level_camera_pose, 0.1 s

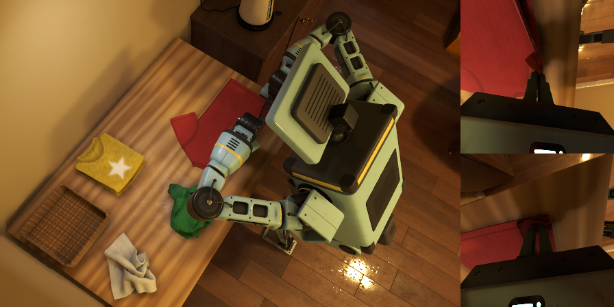R 310 1395 780, 0 100 0, 82 0 -58, 9. L 175 1310 544, 0 100 -1, 57 -1 -82, 4. Base. Camera 1412, 9 92 37, 100 -10 0
R578849445500600500582500442009 L544828386500600499557499418004 B500500500

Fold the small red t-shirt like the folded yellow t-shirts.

R578849445500600500582500442010 L546827384499600500558501418007
